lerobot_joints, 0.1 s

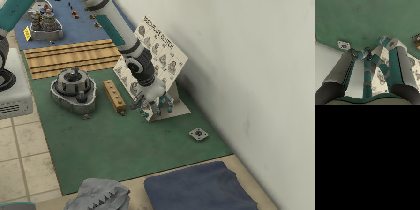R joints 15 31 117 39 17 -119, 602 -92 923, 36 10 -93, 31 92 22, 17, tips 0 -11 147, 43 -14 151, 12 16 150, -12 16 149, -42 -14 151. Torso joints 724. Base. Camera 62 -1268 1859, 34 74 -58, 92 -38 6
{"j1.pos": 14.6, "j2.pos": 30.5, "j3.pos": 116.5, "j4.pos": 38.5, "j5.pos": 17.3, "j6.pos": -119.2, "grip.pos": 11, "thumb_x.pos": 0.0, "thumb_y.pos": -11.1, "thumb_z.pos": 147.2, "index_x.pos": 43.1, "index_y.pos": -14.1, "index_z.pos": 150.9, "middle_x.pos": 11.5, "middle_y.pos": 15.9, "middle_z.pos": 150.3, "ring_x.pos": -11.5, "ring_y.pos": 15.6, "ring_z.pos": 149.5, "little_x.pos": -42.3, "little_y.pos": -13.9, "little_z.pos": 151.1, "t1.pos": 724.5, "forward.pos": 0.0, "left.pos": 0.0, "turn_left.pos": 0.0}

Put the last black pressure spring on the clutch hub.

{"j1.pos": 13.4, "j2.pos": 29.5, "j3.pos": 117.5, "j4.pos": 36.7, "j5.pos": 16.5, "j6.pos": -115.0, "grip.pos": 2, "thumb_x.pos": 0.0, "thumb_y.pos": -7.1, "thumb_z.pos": 144.7, "index_x.pos": 44.3, "index_y.pos": -14.6, "index_z.pos": 151.0, "middle_x.pos": 9.9, "middle_y.pos": 12.3, "middle_z.pos": 148.9, "ring_x.pos": -10.1, "ring_y.pos": 12.1, "ring_z.pos": 148.2, "little_x.pos": -43.5, "little_y.pos": -14.3, "little_z.pos": 151.3, "t1.pos": 724.5, "forward.pos": 0.1, "left.pos": 0.1, "turn_left.pos": 0.0}
